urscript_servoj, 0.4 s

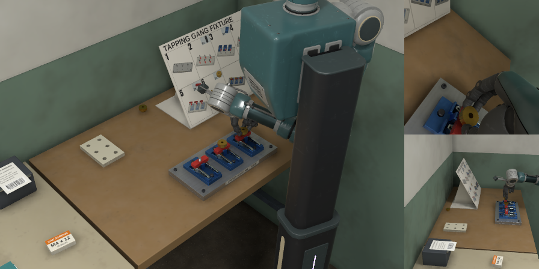R joints -5 -2 -44 104 -46 -112 99, 337 -24 80, 3 -5 -100, 38 -92 6, 20, tips 12 32 123, 25 66 125, 6 68 125, -10 43 56, -22 42 51. Torso joints 862. Base. Camera -883 628 1159, 72 -30 -62, -39 -92 0
servoj([-0.0862, -0.0312, -0.7709, 1.8188, -0.7991, -1.9510, 1.7239])
rq_move(201)
set_thumb([0.012, 0.032, 0.123])
set_index([0.025, 0.066, 0.125])
set_middle([0.006, 0.068, 0.125])
set_ring([-0.010, 0.043, 0.056])
set_little([-0.022, 0.042, 0.051])
set_torso([0.862])
set_base([0.000, 0.000, 0.0000])

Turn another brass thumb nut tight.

servoj([-0.0790, -0.0371, -0.7705, 1.8079, -0.7947, -1.9712, 1.7519])
rq_move(242)
set_thumb([0.024, 0.061, 0.111])
set_index([0.021, 0.050, 0.120])
set_middle([0.005, 0.052, 0.118])
set_ring([-0.011, 0.042, 0.057])
set_little([-0.021, 0.042, 0.051])
set_base([0.000, 0.000, 0.0001])
